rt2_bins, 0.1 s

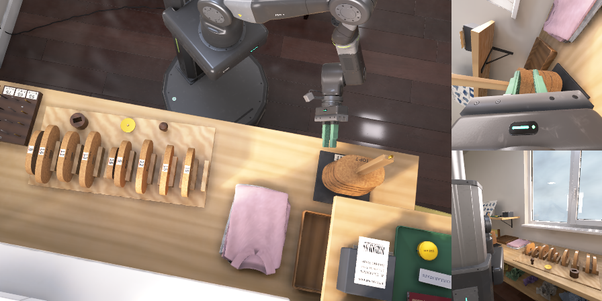R 600 18 201, 73 -65 -23, -43 -18 -88, 26. Base. Camera 623 -439 1478, -16 14 -98, 62 78 1

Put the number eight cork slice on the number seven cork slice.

0 118 114 128 127 142 132 195 128 128 128
